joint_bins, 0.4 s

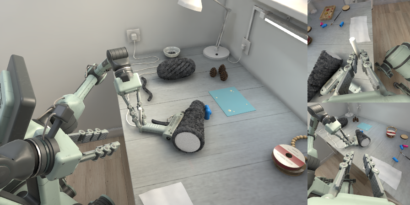R joints 94 14 -40 106 -80 83 27, 393 137 318, 4 82 -57, 95 -20 -23, 32. L joints 106 117 -59 134 -54 81 -7, 334 345 179, 60 -39 -70, -54 -84 1, 9. Torso joints 172. Camera 687 -90 718, -43 64 -64, 84 53 -4

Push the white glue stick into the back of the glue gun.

127 127 126 128 126 127 128 69 108 46 176 135 106 142 220 1 128
